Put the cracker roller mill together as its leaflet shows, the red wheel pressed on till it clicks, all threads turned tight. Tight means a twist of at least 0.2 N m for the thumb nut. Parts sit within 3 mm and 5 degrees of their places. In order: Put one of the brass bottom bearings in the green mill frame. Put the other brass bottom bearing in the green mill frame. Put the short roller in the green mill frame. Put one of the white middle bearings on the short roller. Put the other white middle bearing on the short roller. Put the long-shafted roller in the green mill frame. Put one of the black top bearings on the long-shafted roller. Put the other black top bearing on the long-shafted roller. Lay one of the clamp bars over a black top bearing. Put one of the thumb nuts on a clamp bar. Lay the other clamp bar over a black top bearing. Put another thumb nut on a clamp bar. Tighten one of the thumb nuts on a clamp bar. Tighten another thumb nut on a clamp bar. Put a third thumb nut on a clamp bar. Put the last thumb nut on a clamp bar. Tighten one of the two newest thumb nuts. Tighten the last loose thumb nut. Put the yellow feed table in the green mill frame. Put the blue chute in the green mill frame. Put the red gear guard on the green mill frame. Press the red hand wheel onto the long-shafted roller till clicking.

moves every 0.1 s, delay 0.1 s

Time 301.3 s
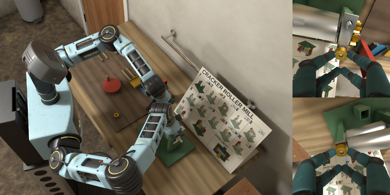C554 R533772403532594513462500592020t518483631i519519631m481508627r481495627e486701328 L521773441523594526425500566019t519517631i519482631m481493627r481506627e461716486

hold
Rt500510496i499484493r500504498 Lt500490497r500497499
Rt500505498i499492497m500498499r500502499 Lt500495498i500509497m500502499r500498499
Rt500499500i500501500m500501500r500499500 Lt500501500i500499500m500499500r500501500
Rt500498500i500502500m500502500r500498500 Lt500502500i500497500m500498500r500502500
Rt500496500i500504500m500504500r500496500 Lt500504500i500495500m500496500r500504500
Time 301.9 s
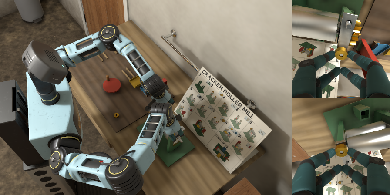C554 R533772403531594513461500592023t518481631i519520631m481509627r481494627e486701328 L521773441523594526426500567022t519519631i519481631m481492627r481507627e461716486

Rt500493500i500507500m500510502r500488502 Lt500507500i500492500m500490502r500512502
Rt500495500m500512503r500486503 Li500496500m500488503r500514503
Ri500502500m500511503r500487503 Lt500503500m500488503r500513503
Rm500508502r500491502
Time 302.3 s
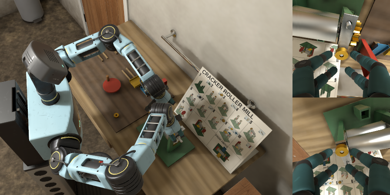C554 R533772403531594513461500592035t518475631i519526631m481518629r481483629e486701328 L521773441523594526426500567035t519526631i519475631m481482629r481518629e461716486

Lt500499500m500495502r500505502
Rm500503501r500497501 Lm500497501r500503501
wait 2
Rm500501500r500499500 Lr500501500
hold
R498499501500494500500 L498499501500494500500
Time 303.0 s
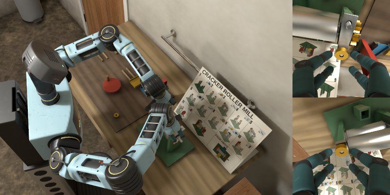C554 R533772403531594513461500592035t518475631i519526631m481525631r481476631e486701328 L521773441523594526426500567034t519525631i519475631m481476631r481524631e461716486

R498499502500485500500 L498499501500485500500
R497499503500469500500 L496499501500470500500
R496499504500452500500 L494499501500454500500
R494499504500439499500 L493499502500442500500
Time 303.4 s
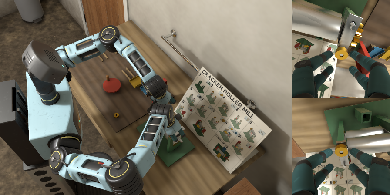C554 R532772404528594518446500584035t518475631i519526631m481525631r481475631e487703325 L521773441518594529415500553034t519525631i519475631m481475631r481525631e462716484

R493499504500434499500 L493499501500437500500
R493499503501432499500e509522498 L492500500500436500500
R492499502501432500500e512518507 L492500500500436500500
R492500501500432500500 L492500499500436499500
